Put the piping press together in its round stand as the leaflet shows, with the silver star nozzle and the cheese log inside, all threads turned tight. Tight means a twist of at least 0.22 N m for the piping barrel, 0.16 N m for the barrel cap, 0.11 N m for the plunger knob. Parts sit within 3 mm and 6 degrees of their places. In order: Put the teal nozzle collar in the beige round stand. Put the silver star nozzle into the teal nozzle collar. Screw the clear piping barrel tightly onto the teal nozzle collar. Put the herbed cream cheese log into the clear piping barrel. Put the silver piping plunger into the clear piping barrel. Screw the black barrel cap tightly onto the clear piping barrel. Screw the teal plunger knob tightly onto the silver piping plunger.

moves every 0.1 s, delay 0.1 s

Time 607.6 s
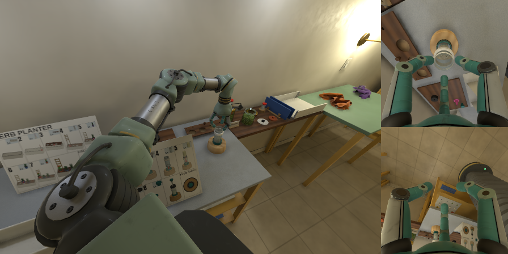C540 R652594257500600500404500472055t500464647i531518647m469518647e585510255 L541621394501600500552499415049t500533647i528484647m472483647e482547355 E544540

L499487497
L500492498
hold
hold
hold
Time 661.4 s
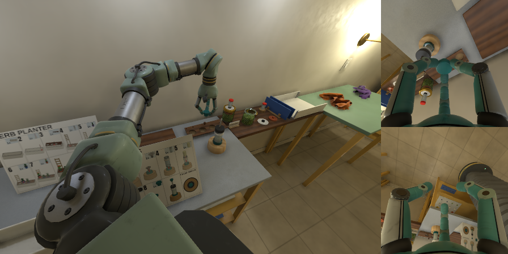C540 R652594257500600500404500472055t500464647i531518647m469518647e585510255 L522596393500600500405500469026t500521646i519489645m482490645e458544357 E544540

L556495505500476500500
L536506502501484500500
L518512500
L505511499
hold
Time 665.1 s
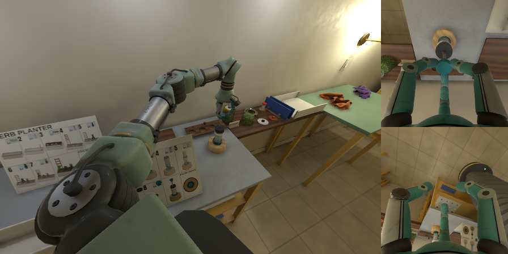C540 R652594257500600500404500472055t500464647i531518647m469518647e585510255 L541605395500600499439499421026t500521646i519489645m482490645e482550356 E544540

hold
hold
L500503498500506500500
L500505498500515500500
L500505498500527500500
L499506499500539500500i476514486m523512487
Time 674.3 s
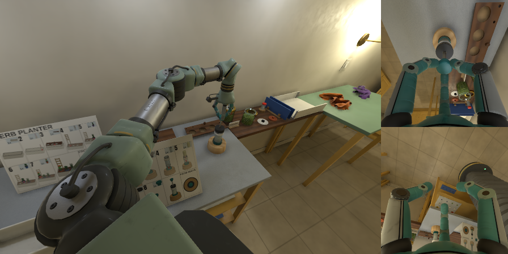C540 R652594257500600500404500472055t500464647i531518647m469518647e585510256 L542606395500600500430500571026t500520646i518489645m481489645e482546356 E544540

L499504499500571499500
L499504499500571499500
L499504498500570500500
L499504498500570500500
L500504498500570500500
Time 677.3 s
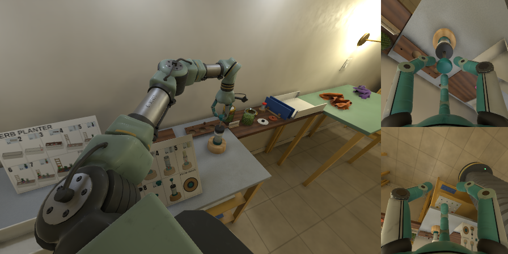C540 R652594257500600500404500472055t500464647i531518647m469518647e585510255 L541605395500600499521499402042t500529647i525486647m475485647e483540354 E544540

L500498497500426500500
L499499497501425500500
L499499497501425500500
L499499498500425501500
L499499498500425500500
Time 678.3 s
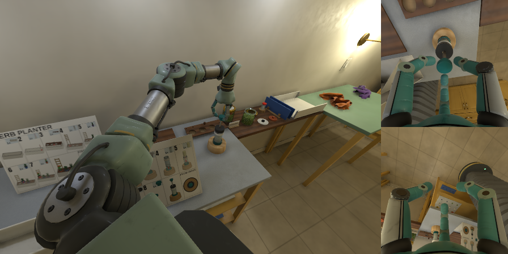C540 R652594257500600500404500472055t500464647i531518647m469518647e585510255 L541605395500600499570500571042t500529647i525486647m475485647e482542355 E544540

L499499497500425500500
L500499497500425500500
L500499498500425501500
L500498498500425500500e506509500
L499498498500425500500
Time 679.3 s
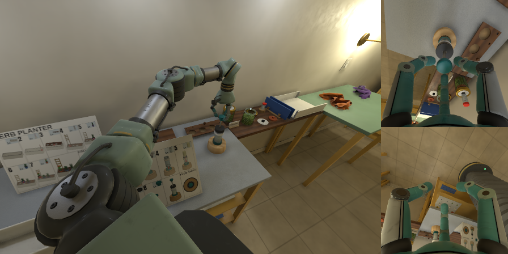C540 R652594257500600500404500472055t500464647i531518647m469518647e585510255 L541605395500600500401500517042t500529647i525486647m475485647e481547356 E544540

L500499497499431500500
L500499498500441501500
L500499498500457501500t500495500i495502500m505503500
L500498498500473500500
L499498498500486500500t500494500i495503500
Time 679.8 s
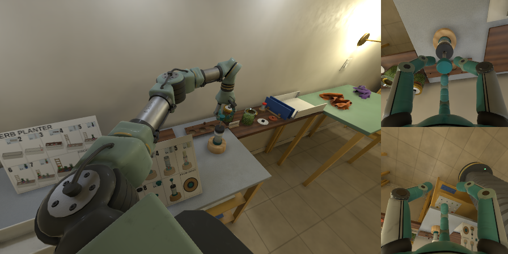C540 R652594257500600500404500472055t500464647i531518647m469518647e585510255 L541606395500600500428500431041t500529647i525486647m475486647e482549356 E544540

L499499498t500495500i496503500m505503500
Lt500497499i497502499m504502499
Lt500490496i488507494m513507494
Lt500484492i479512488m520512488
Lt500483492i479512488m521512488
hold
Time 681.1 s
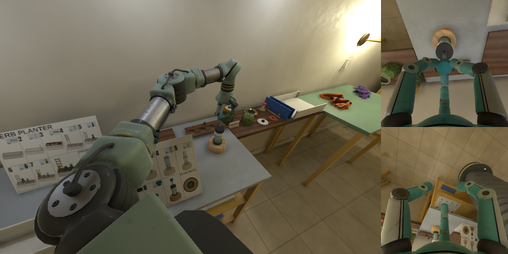C540 R652594257500600500404500472055t500464647i531518647m469518647e585510256 L541606395499600500426499433026t500521646i518490645m482490646e483549356 E544540

L499504498500561500500
L499504498500567500500
L499504498500569500500
L499504498500570500500t500483492m522512487
L499504499500570500500
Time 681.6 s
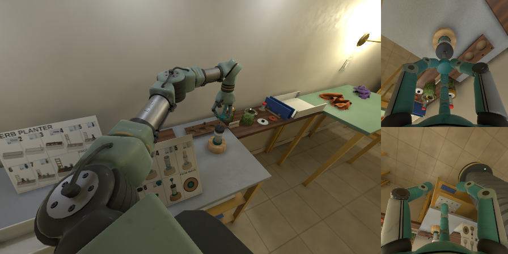C540 R652594257500600500404500472055t500464647i531518647m469518647e585510256 L542606395500600501401499510026t500521646i518489645m482490646e482547356 E544540

L499504498500570500500
L499504498500570500500
L499504498500570500500
L499504498500570500500
L499504498500570500500
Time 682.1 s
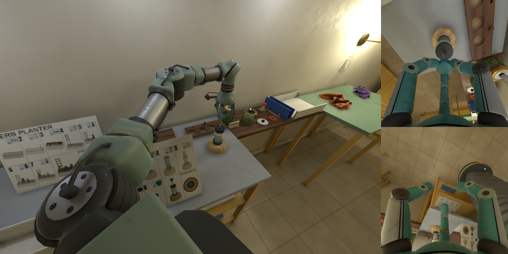C540 R652594257500600500404500472055t500464647i531518647m469518647e585510256 L542606395501600501456500590026t500521646i518489645m482490646e482545356 E544540

L499504498500570500500
L499504498500570500500
L499504498500570500500
L499504498500570500500
L499504498500570500500
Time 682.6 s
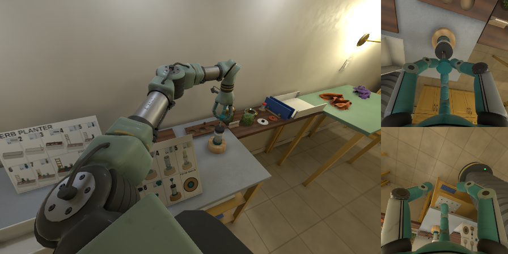C540 R652594257500600500404500472055t500464647i531518647m469518647e585510256 L542606395501600500552499585026t500521646i518489645m482490646e482544356 E544540

L499504498500570500500
L499504498500570500500
L499504498500570500500
L499504498500570500500
L499504498500570500500
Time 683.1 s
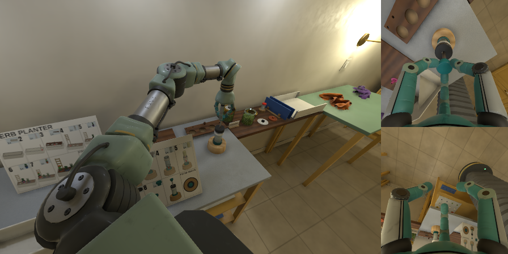C540 R652594257500600500404500472055t500464647i531518647m469518647e585510256 L542606395501600499600499501026t500521646i518489645m482490646e483542355 E544540

L499504498500570500500
L499504498499570500500
L499504498499570500500
L499504498500570500500
L498504498500569500500
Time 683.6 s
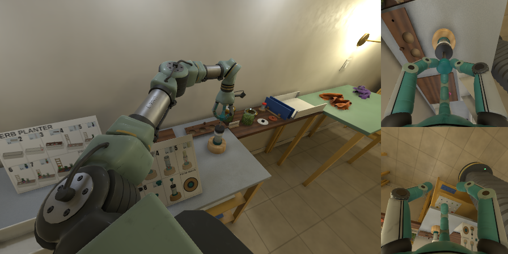C540 R652594257500600500404500472055t500464647i531518647m469518647e585510256 L542606395500600498554498416026t500521646i518489645m482490646e484541355 E544540

L498504498500561500500
L498503498500551500500t500487494i484510492m518510491
L499501498500533500500t500495499i494503498m506504498
L499498497501517500500t500501500i501500500m499500500
L499497498t500502500i502499500m498499500
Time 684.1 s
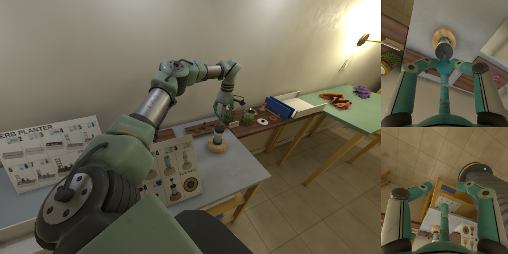C540 R652594257500600500404500472055t500464647i531518647m469518647e585510256 L541606395500600499476499403026t500521646i518489646m481490646e484540354 E544540

L499497498501500500500t500503500i503499500m498498500
L499497498500494500500t500504500i503498500m497498500
L499497498500485500500t500505500i504498500m496497500
L499497497500473500500t500504500i504498500
L500498497500462500500
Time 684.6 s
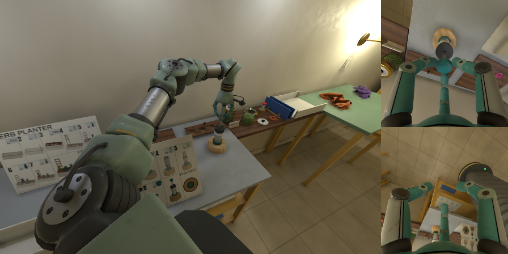C540 R652594257500600500404500472055t500464647i531518647m469518647e585510255 L541606395499600499478499403036t500526646i522487646m477487646e483539354 E544540

L500499497500451500500i502499501
L499499498500444500500
L499499498500440500500t500501500m499499500
L499498498500438500500
L499498498500437500500
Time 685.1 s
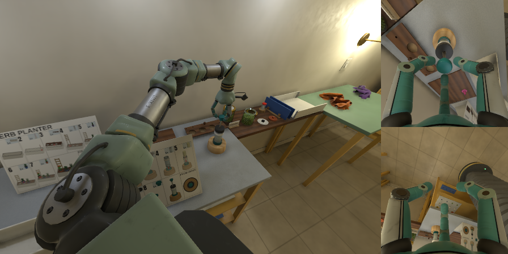C540 R652594257500600500404500472055t500464647i531518647m469518647e585510255 L541606395500600499545499411042t500529646i526485647m475486646e483540354 E544540

L499498498500437501500
L499499498500437501500
L500499498500437501500
L500499497500437500500
L500499497500437500500
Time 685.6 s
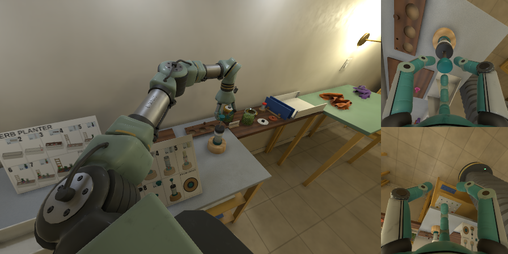C540 R652594257500600500404500472055t500464647i531518647m469518647e585510255 L541606395500600499598500481043t500530646i526485647m474485646e483541354 E544540

L499498497501437500500
L499498498500438501500
L499498498500444501500
L500498498500453500500t500497500i496502500m503502500
L500498498500467500500t500490500i495502500m508505500
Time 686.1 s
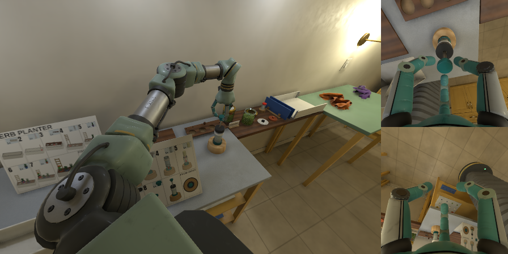C540 R652594257500600500404500472055t500464647i531518647m469518647e585510255 L541606395500600499576501565043t500530646i526485647m474485646e483542355 E544540

L500499497500481500500i495503500
L499499497500491500500t500496500i495503500m504502500
L499500497i498501500
Lt500493497i490506495m509506495
Lt500486494i483509491m516510491
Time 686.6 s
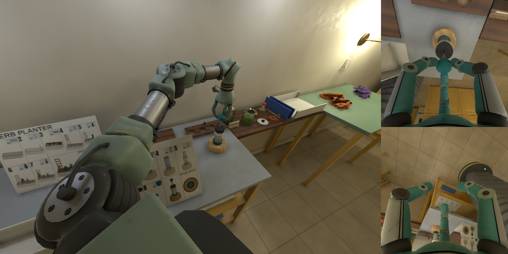C540 R652594257500600500404500472055t500464647i531518647m469518647e585510255 L541606395501600499553501585030t500522647i520488647m480488647e482543355 E544540

Lm516510491
Li485508492m515509492
hold
hold
L500501498500513500500i486508493
L500504498499527500500
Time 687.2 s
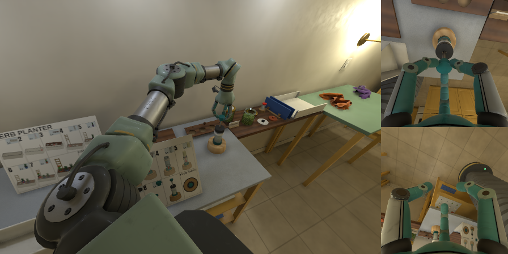C540 R652594257500600500404500472055t500464647i531518647m469518647e585510255 L541606395501600499553500585026t500520646i519489646m481489645e482543355 E544540

L500505498499537500500
L500506498499541500500t500487494i484510491m517511491
L500507498500541501500t500484492i481511489m520512489
L499508498500542501500t500482491i479513488m522514487
L499509498500542500500i478513487m523514486
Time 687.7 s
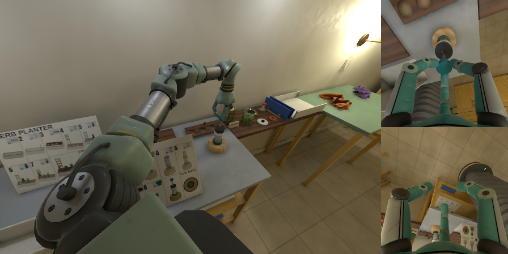C540 R652594257500600500404500472055t500464647i531518647m469518647e585510256 L542606395500600498588501547026t500520645i518489645m481490645e484543355 E544540

L499510498500542500500t500482491i478514487m524514486
L499511498500541500500t500481490i477514486m524515485
L499512499500541501500i476515485m525514485
L499512499500542501500
L499512499499542501500t500480490i475515484m526515484
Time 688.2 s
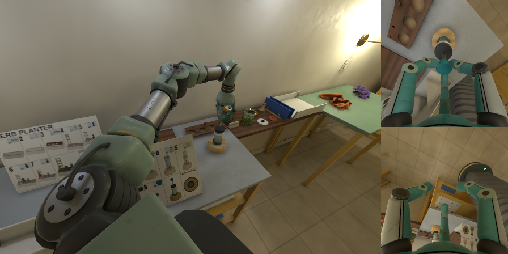C540 R652594257500600500404500472055t500464647i531518647m469518647e586511256 L542607396500600499599500489025t500520645i518489645m481490645e485542355 E544540

L499512499499542501500t500479489i474516483m527515483
L499511500500542501500m529515483
L499511499500542501500t500479489i475519483m530514482
L498511499500540500500t500479489
L498511499500529500500
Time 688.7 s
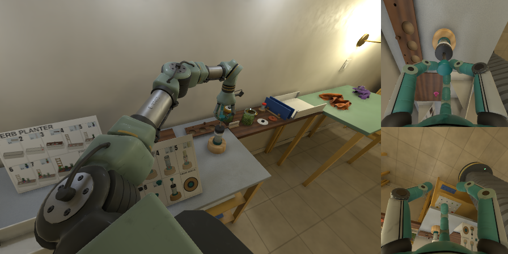C540 R652594258500600500404500472055t500464647i531518647m469518647e586511256 L543607396499600500576501435025t500519645i513485644m477494645e486542355 E544540

L498511499
hold
hold
hold
L499511499500512501500
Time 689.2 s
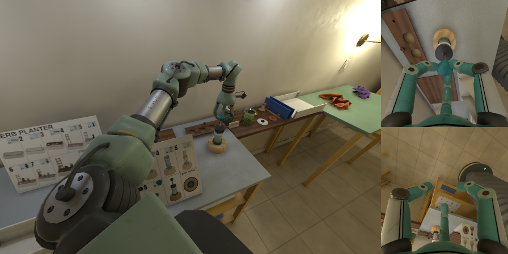C540 R652594257500600500404500472055t500464647i531518647m469518647e586511256 L543607396499600500563500422026t500519645i512485643m476495644e486541355 E544540

L499511499500522501500
L499511499500531501500
L499511499500531500500
L499511499500523500500
L498511499500513500500
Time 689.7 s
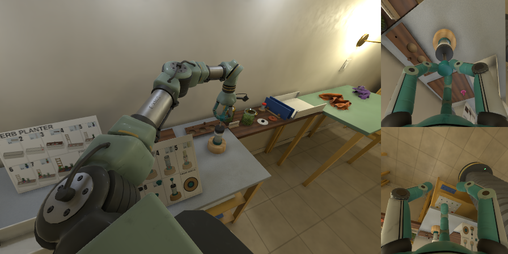C540 R652594258500600500404500472055t500464647i531518647m469518647e586511256 L543607396499600500535500406026t500519644i510484643m475496644e486541355 E544540

hold
hold
hold
L498506499500500500500
L498502499499499499500
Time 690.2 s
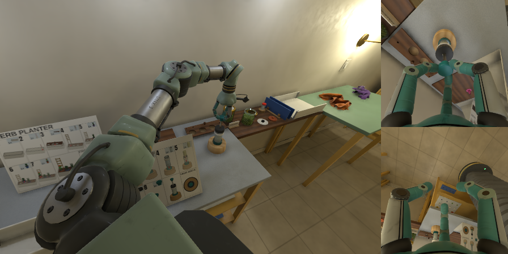C540 R652594258500600500404500472055t500464647i531518647m469518647e586511256 L543607396499600500529500404026t500519644i510484643m475496644e486541355 E544540

L498500499
L498498499t500484492i485516489m527508488
L498497498t500494498i494506497m510503497
Lt500501500i500499500m499500500
Lt500502500i501499500m498500500
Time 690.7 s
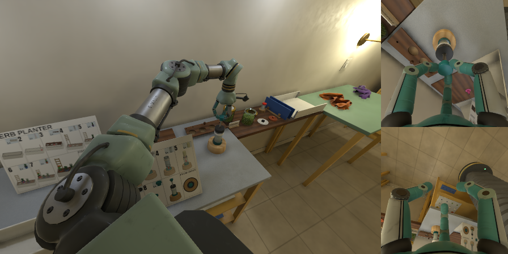C540 R652594257500600500404500472055t500464647i531518647m469518647e585510255 L542606395499600499529499404027t500520645i511484644m474495645e485540354 E544540

Lt500503499i502498499m498499499
Lt500503500i503498500m498498500
Lt500507501i510499502m497494501
Li511501502m500492501
Lt500505501i510502502m502493501
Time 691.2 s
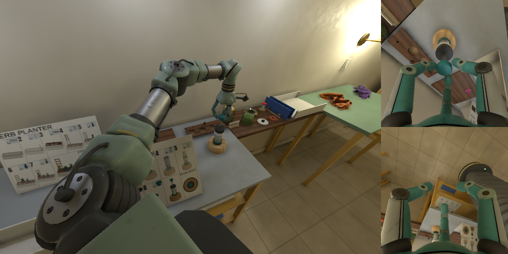C540 R652594257500600500404500472055t500464647i531518647m469518647e585510255 L542606395500600499529499404038t500526646i517482645m471492645e484540354 E544540

Li506502501
Li504501501m502498501
L499491497m501498501
L498478496t500501500
L492462487t500509500i508496500m493495500
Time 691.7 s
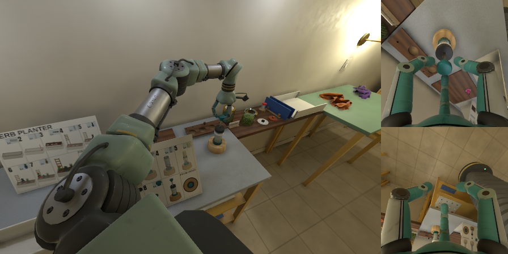C540 R652594257500600500404500472055t500464647i531518647m469518647e585510255 L542605395500600499529499404044t500530646i526484646m473485647e484540354 E544540

L483449474501501500500t500518500i515492500m485491500
L474448461t500521501i519490500m482489500
L469456455501502500500t500515500m486492500
L470468457t500508500e460485499
L476478465
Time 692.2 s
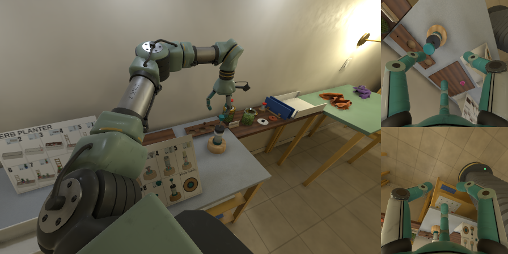C540 R652594257500600500404500472055t500464647i531518647m469518647e585510255 L534587383500600501528501404086t500551647i544475647m456474647e471528353 E544540

L485486476499501501500
L493493487
hold
hold
hold
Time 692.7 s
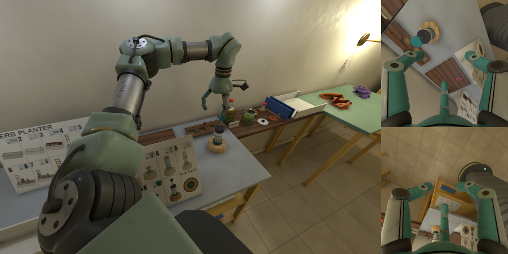C540 R652594257500600500404500472055t500464647i531518647m469518647e585510255 L529583376500600500527500404089t500553647i545474647m454474647e462525353 E544540

hold
hold
hold
hold
hold
hold
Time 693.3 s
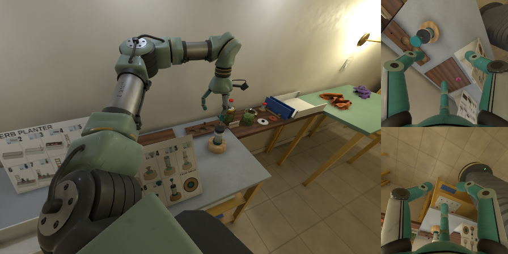C540 R652594257500600500404500472055t500464647i531518647m469518647e585510255 L529583376499600500527500404089t500553647i545474647m454474647e462525353 E544540

hold
hold
hold
hold
hold
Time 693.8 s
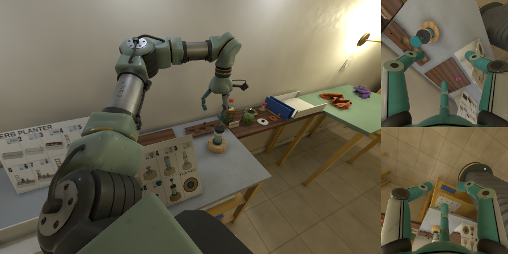C540 R652594257500600500404500472055t500464647i531518647m469518647e585510255 L529583376499600500527500404089t500553647i545474647m454474647e462525353 E544540

hold
hold
hold
hold
hold
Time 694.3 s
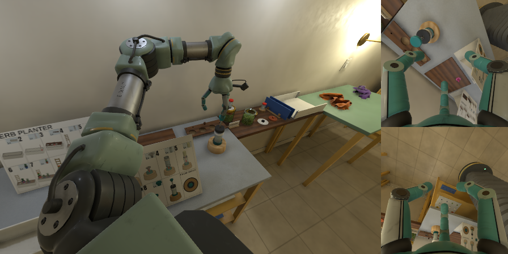C540 R652594257500600500404500472055t500464647i531518647m469518647e585510255 L529583376499600500527500404089t500553647i545474647m454474647e462525353 E544540

done
